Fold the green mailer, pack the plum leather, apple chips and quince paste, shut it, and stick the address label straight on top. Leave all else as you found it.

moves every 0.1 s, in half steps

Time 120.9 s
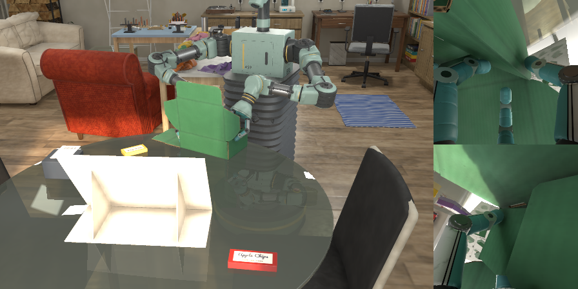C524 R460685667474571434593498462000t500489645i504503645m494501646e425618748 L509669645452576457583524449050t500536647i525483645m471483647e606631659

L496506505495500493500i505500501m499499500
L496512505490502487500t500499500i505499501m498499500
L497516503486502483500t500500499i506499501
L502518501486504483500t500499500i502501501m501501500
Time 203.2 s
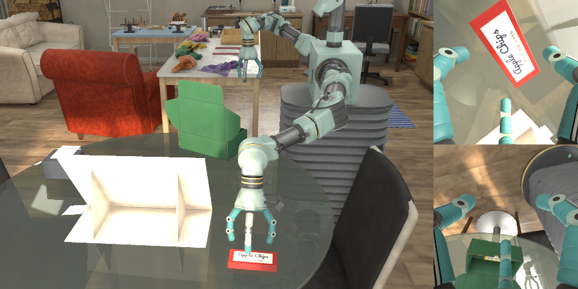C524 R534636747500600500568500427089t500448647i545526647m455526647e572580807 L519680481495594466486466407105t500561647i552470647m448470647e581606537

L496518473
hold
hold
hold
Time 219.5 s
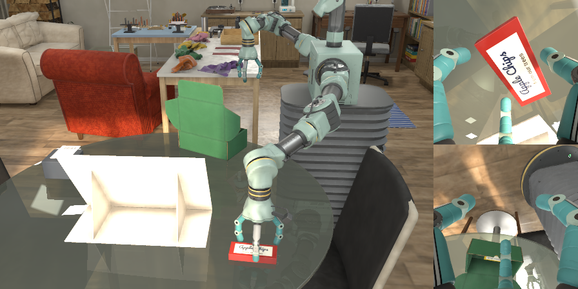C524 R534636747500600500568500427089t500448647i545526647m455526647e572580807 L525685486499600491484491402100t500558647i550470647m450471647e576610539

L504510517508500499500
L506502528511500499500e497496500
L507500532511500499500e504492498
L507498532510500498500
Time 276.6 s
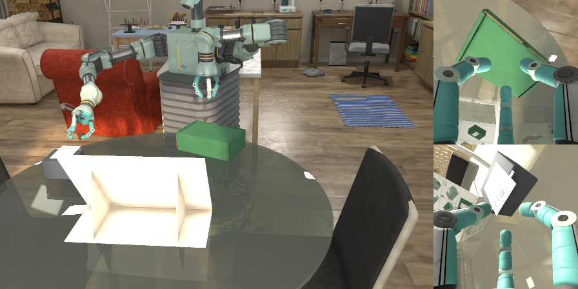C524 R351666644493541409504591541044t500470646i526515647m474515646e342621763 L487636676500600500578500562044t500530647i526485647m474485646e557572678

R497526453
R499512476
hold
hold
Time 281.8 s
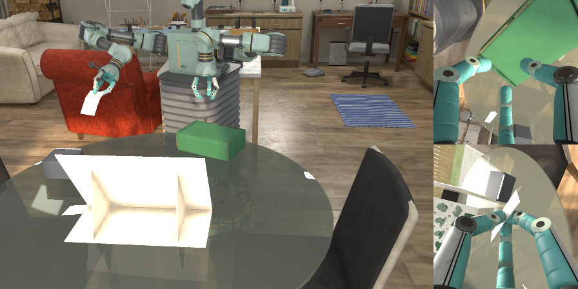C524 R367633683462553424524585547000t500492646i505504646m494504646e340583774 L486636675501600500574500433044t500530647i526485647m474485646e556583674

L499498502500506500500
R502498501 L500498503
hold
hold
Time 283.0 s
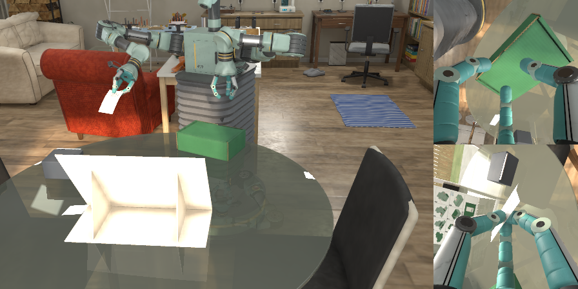C524 R387633685461553425525585547000t500492646i505504646m494504646e365582776 L506636676501600500570500429044t500530647i526485647m474485646e580584673

R500498503500502500500 B467563495
B466563494
B467561495
B469558495
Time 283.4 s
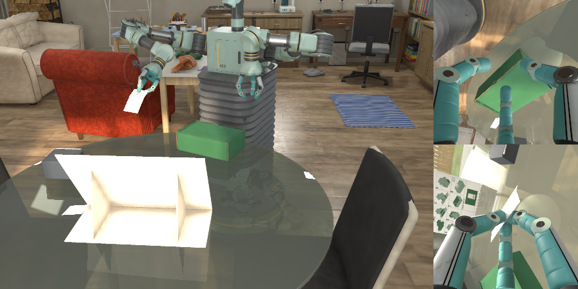C524 R417633687459553426526585546000t500492646i505504646m494504646e393582778 L536636676501600500569500428044t500530647i526485647m474485646e606583672

R499498502 B472552496
B476545496
B481535497
B487525498
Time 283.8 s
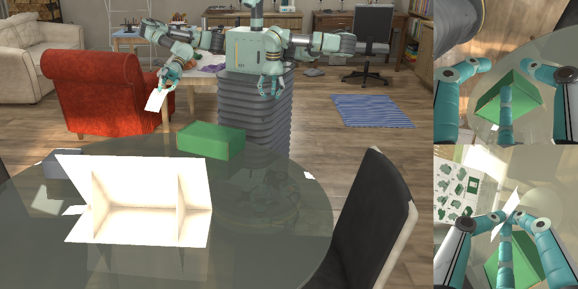C524 R438633688458553426526585546000t500492646i505504646m494504646e414583780 L557636675500600500568500427044t500530647i526485647m474485646e625583671

B493514499
hold
hold
hold
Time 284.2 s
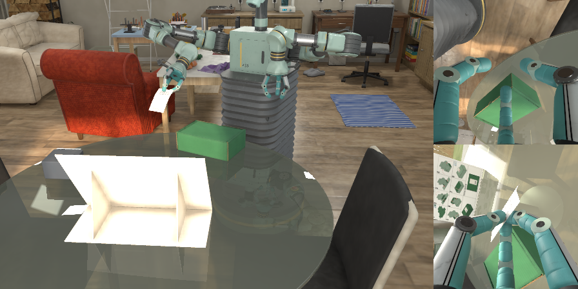C524 R441634688458553426526585546000t500492646i505504646m494504646e418583780 L560636675500600500568500427044t500530647i526485647m474485646e629583670

hold
hold
hold
hold
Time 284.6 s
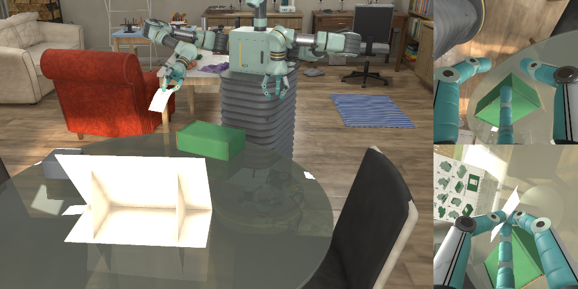C524 R441633688458553426526585546000t500492646i505504646m494504646e418582780 L560636675501600500568500427044t500530647i526485647m474485646e629583671

hold
hold
R539500488 L482504488496502502500
R577504473 L463512472493504502500
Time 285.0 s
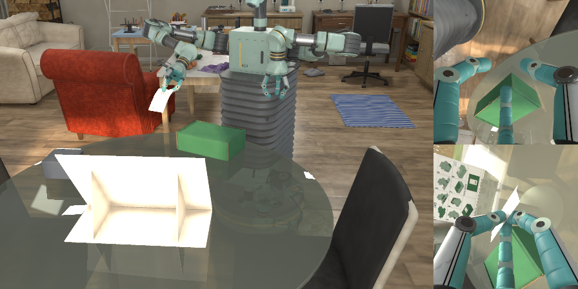C524 R441634688458553426527585546000t500492646i505504646m494504646e418582779 L559636675501600500568500427044t500530647i526485647m474485646e629584671

R614508459 L448518457492506504500
R621510454 L443522453492506504500
R622508456500498500500 L443520453491506505500
R621508457 L442518454491508505500
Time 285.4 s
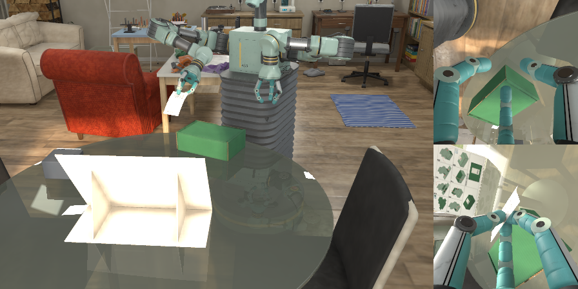C524 R459635680458553426526585546000t500492646i505504646m494504646e429579759 L550640667499600496566498425044t500530647i526485647m474485646e621586667

R622508458 L442518457489508504500
R620510459 L442520454489508504500
R614518459 L442520454489506504500
R602528465 L442520454489506507500
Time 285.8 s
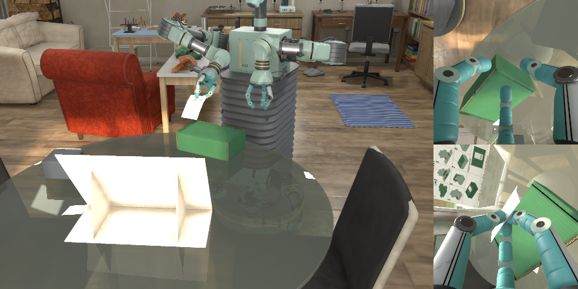C524 R477637674459553426526585546000t500492646i505504646m494504646e445577741 L542643660497600491563495422044t500530647i526485647m474485646e613590665

R573546475 L440520456489506507500
R544560484 L440520456491506505500
R519570495 L440520456489506504500
R506572499 L439518455489506504500
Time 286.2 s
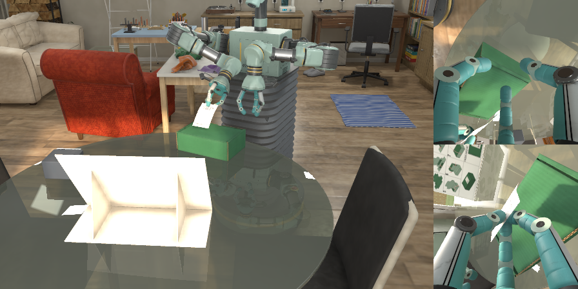C524 R489646669459553426526585547000t500492646i505504646m494504646e454582732 L531647651493599485560492420044t500530647i526485647m474485646e605595663

R502562504 L440518456489508504500
R502550507 L442518454491508505500
R505538512 L442518454491508505500
R506534515 L442520454491506505500
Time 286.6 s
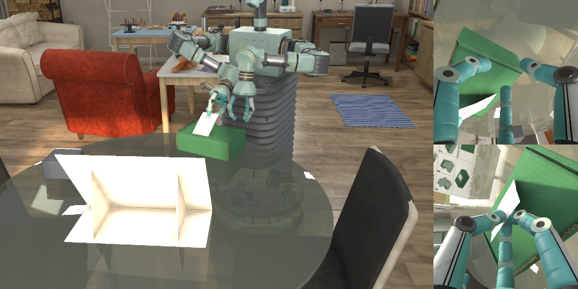C524 R489656669459553426526585546000t500492646i505504646m494504646e455590729 L521650643490598481557490418044t500530647i526485647m474485646e597599662

R509532518 L440520456489506504500
R508532519 L440520456489506504500
R508530519 L442518454488506505500
R507528516 L446518458491506505500
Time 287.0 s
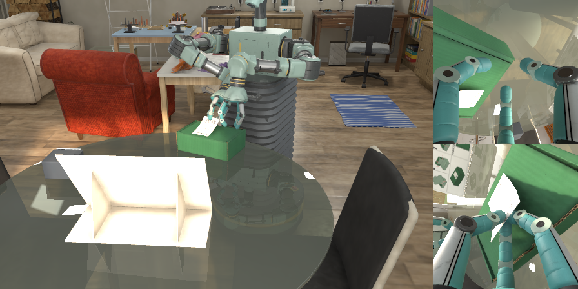C524 R491662672459553426526585546000t500492646i505504646m494504646e456594728 L511654635487596476554486417044t500530647i526485647m474485646e588604662

L462512471492504504500
R502508507 L479506485
hold
L499496502499500502500
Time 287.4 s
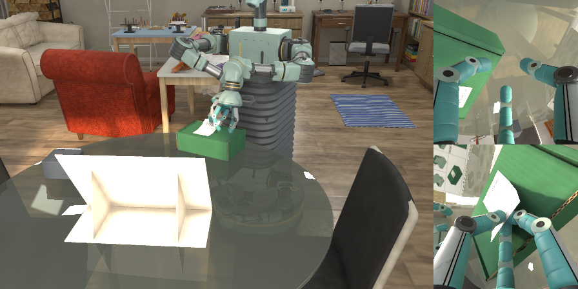C524 R491664673459553426526585546000t500492646i505504646m494504646e457596727 L506656631486595473553484416044t500530647i526485647m474485646e583607663

hold
hold
hold
hold
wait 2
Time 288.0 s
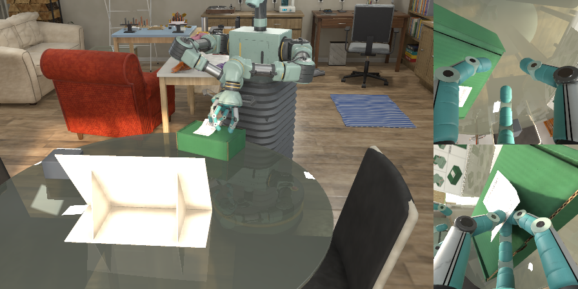C524 R491664673459553426526585547000t500492646i505504646m494504646e457596727 L506656631485595473553485416044t500530647i526485647m474485646e583607663

L477496525509500495500
L452496546520500488500
L428494565528500484500
L423496569531500481500
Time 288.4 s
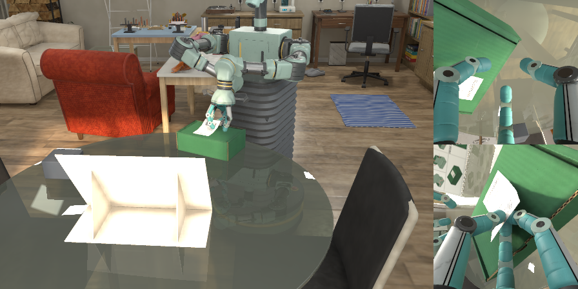C524 R491664673459553426526585547000t500492646i505504646m494503646e457596727 L499656637491598483552490415044t500530647i526485647m474485646e575605664

L423496571530500483500
L425502573528500484500
L425514575
L429528574507500495500
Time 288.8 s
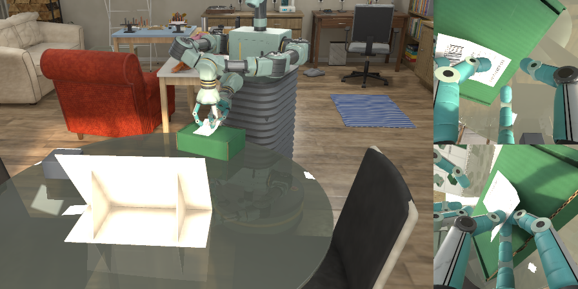C524 R491664673459553426526585546000t500492646i505504646m494504646e457596727 L487657649499600498552499414044t500530647i526485647m474485646e556603671

L450536555
L472534531
L493528512499500502500
L499524504
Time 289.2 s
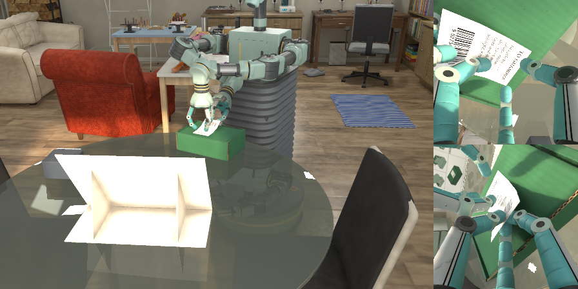C524 R491664673459553426526585546000t500492646i505504646m494504646e457596727 L481663655499600497552498414044t500530647i526485647m474485646e550606674

L503522503
L502520501
R500500503 L502522501
L502522501
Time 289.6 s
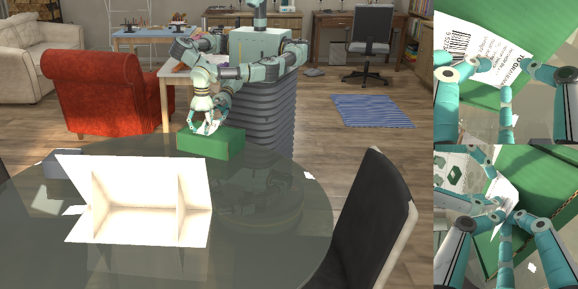C524 R491664673459553426526585547000t500492646i505504646m494504646e457596727 L481666654499600497552498414044t500530647i526485646m474485646e550608674

R503498503 L503518503
hold
hold
hold
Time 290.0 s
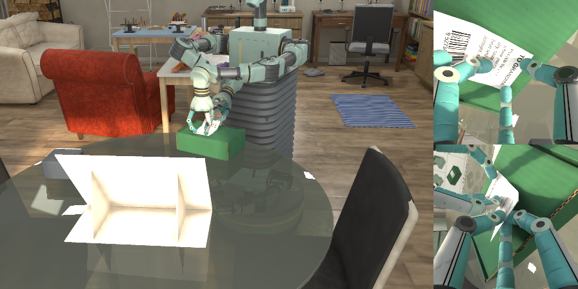C524 R491665673459553426526585547000t500492646i505504646m494504646e457596727 L481667655499600497551498414043t500530647i524486645m474485646e550609674

Rt500507496i491494494m509495494 Li503499502
Rt500502499i497498498m503498498 Lt500501500m500499501
Rt500499500i501500500m499500500 Li504498503
Rt500498500i502501500m498501500
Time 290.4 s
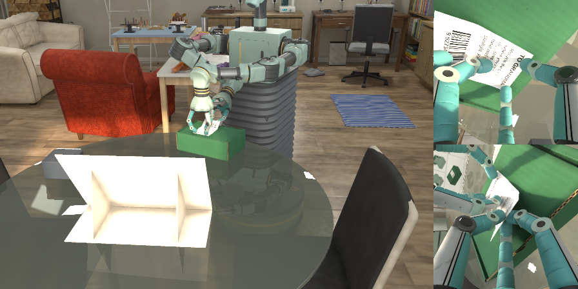C524 R491665673459553426526585547001t500490647i506504647m493505647e457596727 L481667655499600497552498414043t500530646i525486645m474485646e550609674

Rt500497500i503502500m497501500
Rt500496500i504502500m496502500 Li505497503
Ri506503500m495502500
Ri507503500m495502500
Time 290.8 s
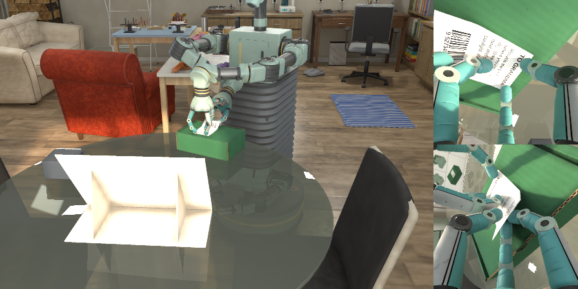C524 R491664673459553426526585546009t500486647i508507646m489507646e457596727 L481666655498600497552499414043t500530646i525486645m474485646e550609674

Ri507502500m496501500 Li506497504
Ri508501500 Li506496504m499498501
Rm498500500
Ri503500501m500499500 Li507496504
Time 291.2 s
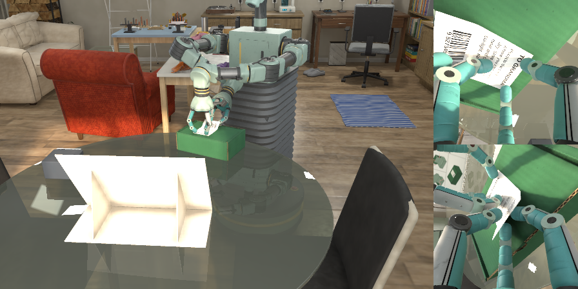C524 R491664673459553426526585546016t500486647i515508646m486508646e457596727 L481666655498600497552499414043t500531647i524486646m474485647e550609674

R499498502i498499501m501499500 Li508496504
hold
hold
R504498508m501500500 Li509495504
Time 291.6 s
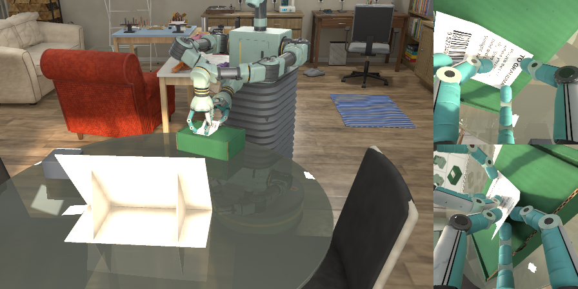C524 R491664673459553426526585546014t500486647i513507647m487507646e457596727 L481666655499600498552499414043t500531647i524486646m474485647e550609675

R509498515 Li509495503
R515498526 Li510495503
R519496534
R524494540
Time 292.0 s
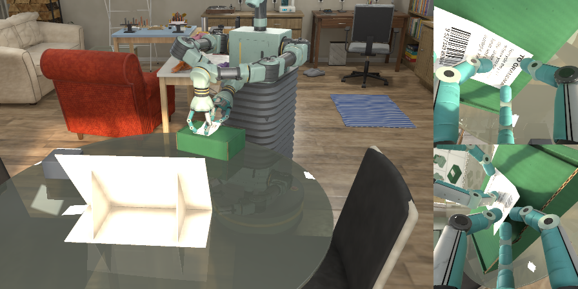C524 R493664677459553426526585546013t500486647i513507647m487507646e458596726 L481666654498600497552499414043t500531647i525486646m474485647e550609675

R524492543 Li510494504
R517494532 Li511494504
R510494519 Lm498498501
hold
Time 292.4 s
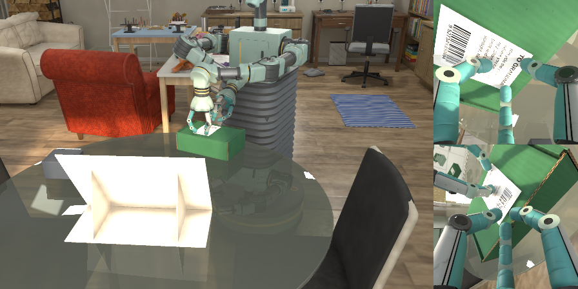C524 R496663682459553426526585546013t500486647i513507647m487507646e462594725 L481666654498600497552499414043t500531647i525486646m474485647e550609674

R502498501 Li512494504
hold
hold
R480476533509500495500t500493500i505504500m494503500 L503508503i513493504
R458456564523500488500 L502502504m497498501
